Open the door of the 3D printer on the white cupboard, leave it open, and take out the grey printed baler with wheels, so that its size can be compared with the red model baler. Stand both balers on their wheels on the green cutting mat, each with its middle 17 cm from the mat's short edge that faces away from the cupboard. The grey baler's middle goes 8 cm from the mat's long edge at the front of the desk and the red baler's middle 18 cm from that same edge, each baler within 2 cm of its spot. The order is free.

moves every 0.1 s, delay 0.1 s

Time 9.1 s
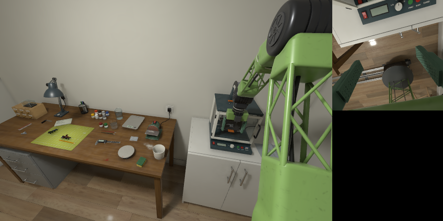C531 R607649429500600500598500479104e584504350

hold
B500503498
B500512494
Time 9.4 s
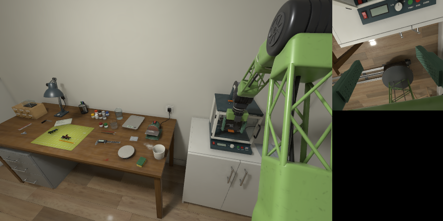C531 R607649429500600500598500479104e584504350

B500523488
B500534483
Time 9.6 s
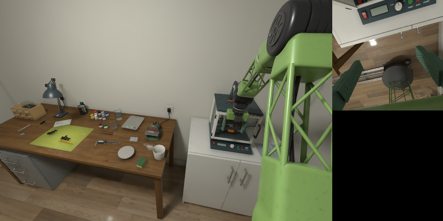C531 R607649429500600500598500479104e584504350

B499544478
B498551473
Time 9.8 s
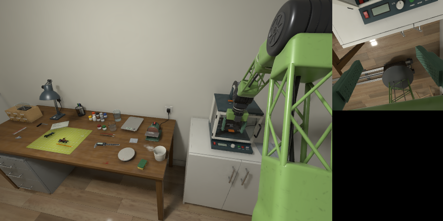C531 R607649429500600500598500479104e586504350

B497557470
B496560469
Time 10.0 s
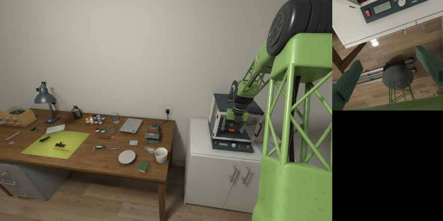C531 R607649429500600500598500479104e586504350

B495561469
B493559469
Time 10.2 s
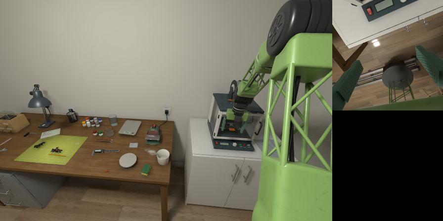C531 R607649429500600500598500479104e587504350

B491555471
B491549474
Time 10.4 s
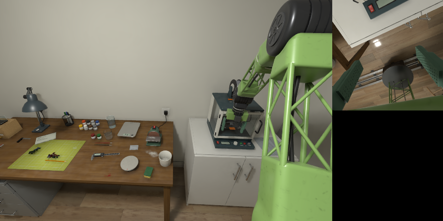C531 R607649429500600500598500479104e584504350

B493542478
B494532482
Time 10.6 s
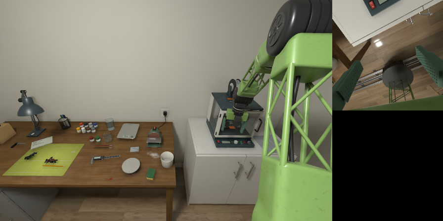C531 R607649429500600500598500479104e585504350

B494522488
B497511494
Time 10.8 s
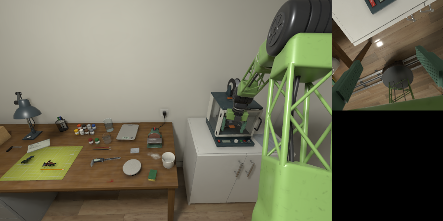C531 R607649429500600500598500479104e584504350

hold
hold
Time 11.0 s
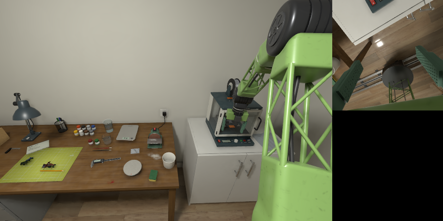C531 R607649429500600500598500479104e585504350

hold
hold
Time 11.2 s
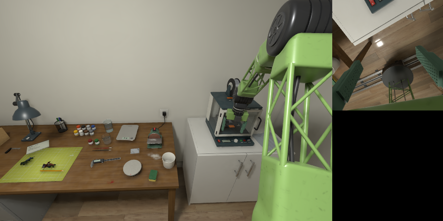C531 R607649429500600500598500479104e584504350

hold
hold
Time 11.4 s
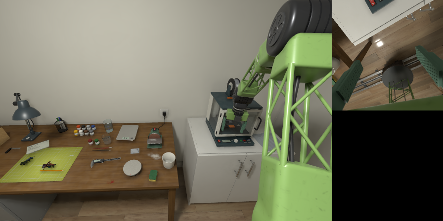C531 R607649429500600500598500479104e584504350

R508502505502501499460
R519505510505502497460
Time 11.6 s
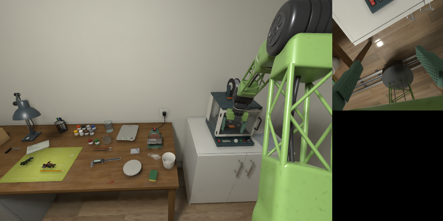C531 R607649429500600500598500479104e585504350

R532509516509503495460
R541511521512504494460
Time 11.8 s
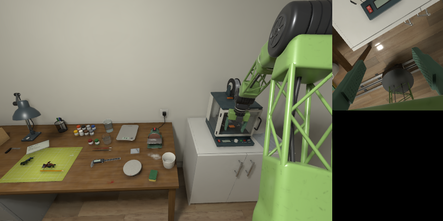C531 R612651432503600505597498477082e586505351

R547511524515505493461
R550510525516505493500
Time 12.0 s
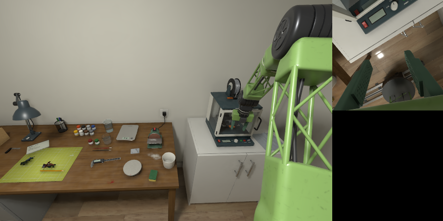C531 R625654438509598517596496472047e592508352

R551507524516505493500
R551506524517504493500
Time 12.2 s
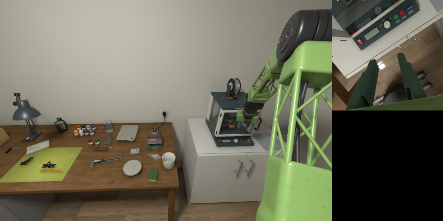C531 R633655442513596526595495469036e595509353

R550504523518504494500
R550501520518504494500
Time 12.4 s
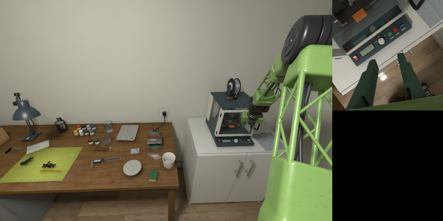C531 R644656447519591537594495466036e600511354

R549499518518503494500
R547498518518502495500
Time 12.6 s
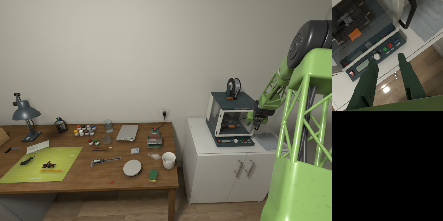C531 R657656453525583550592496462036e608515355

R546498518518502496500
R542502518517501497500
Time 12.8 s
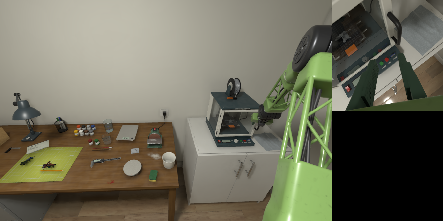C531 R667656457528575560592498460036e614519355

R529510520511501498500
R517516520
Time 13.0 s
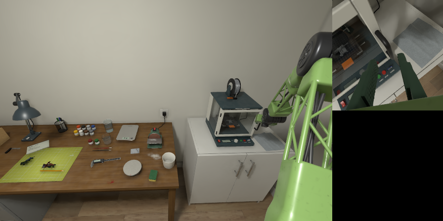C531 R674658461529569566591501459036e619523358

R508515517501500499500
R505511511
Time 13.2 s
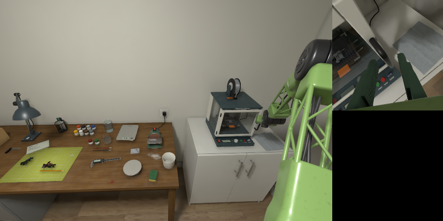C531 R676661464529569567591500459036e621525359

R502505505
hold
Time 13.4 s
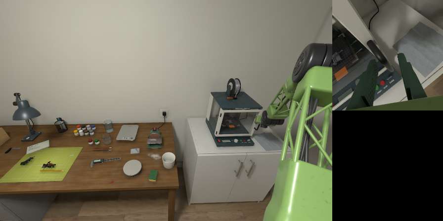C531 R676663466530568567591500459036e622528362

R500500500
hold
R500501501500500500484
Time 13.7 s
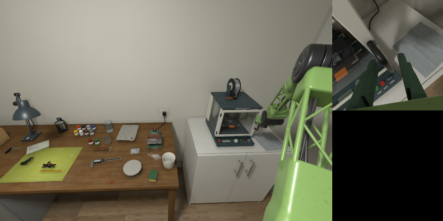C531 R676663466530568567591500459036e622529362

R500502501
R500503502
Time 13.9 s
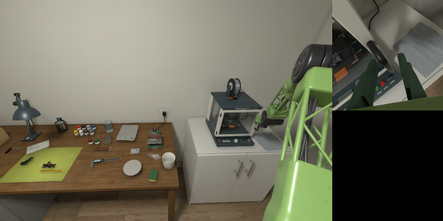C531 R677663466530568567591500459036e622529362

hold
hold
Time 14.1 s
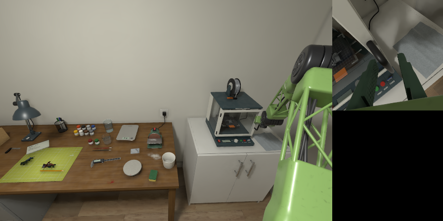C531 R677664467530568567591500459035e622530363

R500500500500500500470
R500500500
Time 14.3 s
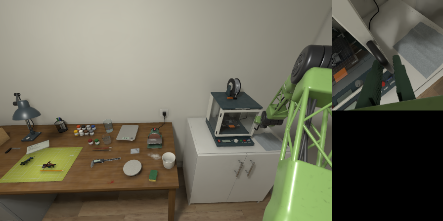C531 R677664467530568567591500459018e622530363

hold
hold
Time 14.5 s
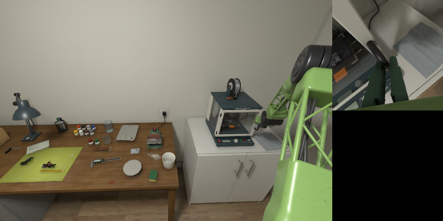C531 R677664467530568567591500459010e622530363

R500500498
R499500490500502500500
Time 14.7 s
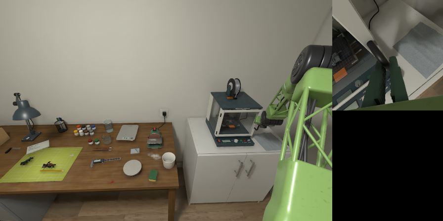C531 R676664467530568567591500459009e622530363

R497500481500503500500
R493500468500504500500
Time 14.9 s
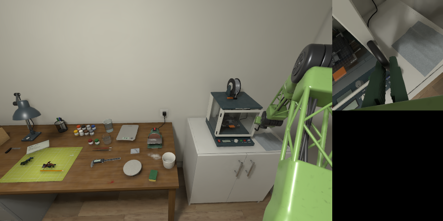C531 R676664464532568566590500457009e622529362

R490500456500506501500
R485500451500507501500
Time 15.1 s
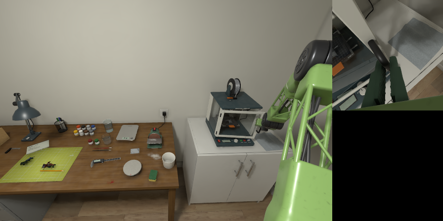C531 R674664453535568564588500452010e620524358

R481500451500507501500
R477500452500507501500
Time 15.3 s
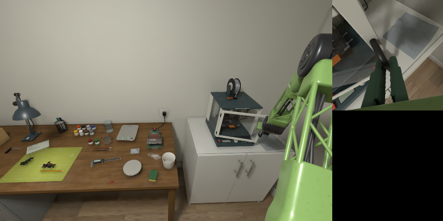C531 R671664442539568562585500447010e618520355

R473500454500508501500
R469500457499508501500
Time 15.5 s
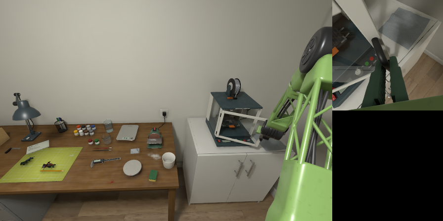C531 R665664432543568560581500441010e614516352

R466500459499507501500
R463500462499507501500
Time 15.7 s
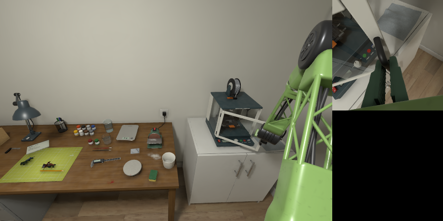C531 R658664423547568557577500437010e610513351

R460500465500507501500
R457500469500507501500
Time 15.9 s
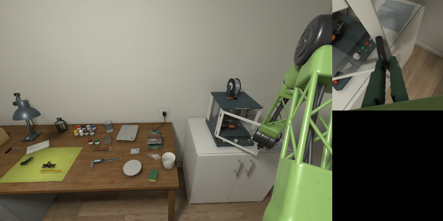C531 R650664414550568554573500432010e604510350

R455500472499507501500
R453500476499507501500
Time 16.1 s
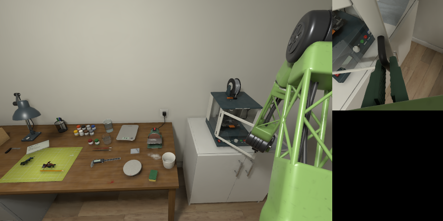C531 R643664409553568552570500428010e600509351

R451500480499507501500
R450500484499507500500
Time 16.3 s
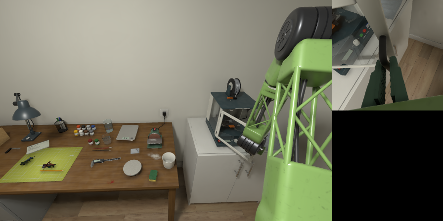C531 R630664403556568547564500423010e588507353

R448500488500507500500
R447500493500507501500
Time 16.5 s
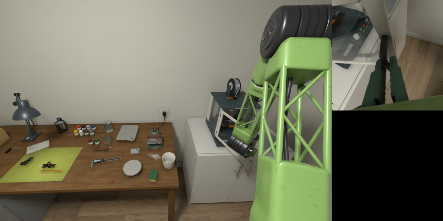C531 R619664399559568543559500419010e578506355

R448500497499507501500
R449500501499506500500
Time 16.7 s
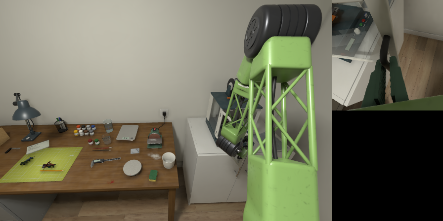C531 R611664398561568540555500416010e572506356

R451500504500505500500
R462500506500504500500
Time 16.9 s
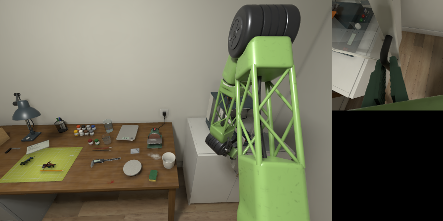C531 R600664398564568537550500413010e561506357

R475500506499502500515
R488500504
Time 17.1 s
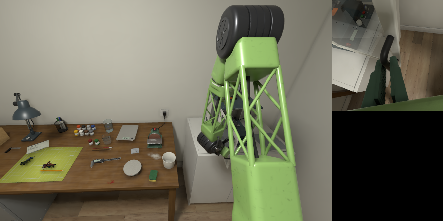C531 R592664398565568534547500412010e553507357

R496500503500499501500
hold
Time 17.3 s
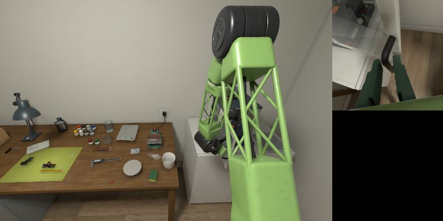C531 R590664399565568534547500412025e550507357

R500500500500500500500
hold
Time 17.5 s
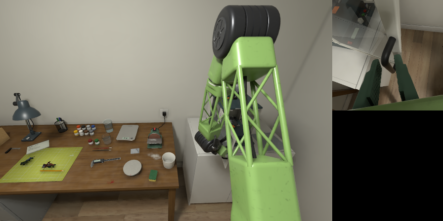C531 R591664399565568534547500412025e551507357

hold
hold
R493494497
